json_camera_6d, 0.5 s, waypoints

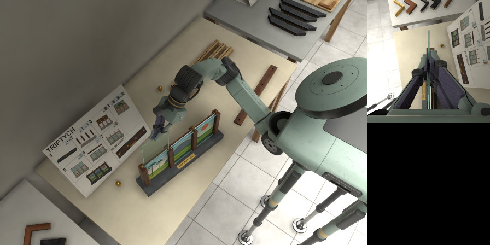R -94 47 1135, -45 75 49, -65 -65 40, 3. Base. Camera 1360, 0 -53 -85
{"arm": {"position": [-0.094, 0.047, 1.135], "rotation": [-0.617, 0.142, -0.774, -0.647, -0.652, 0.396], "gripper": 0.003}, "base": [0.000, 0.000, 0.000]}

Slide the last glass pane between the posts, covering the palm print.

{"arm": {"position": [-0.092, 0.050, 1.144], "rotation": [-0.617, 0.142, -0.774, -0.647, -0.651, 0.396], "gripper": 0.000}, "base": [0.000, 0.000, 0.000]}
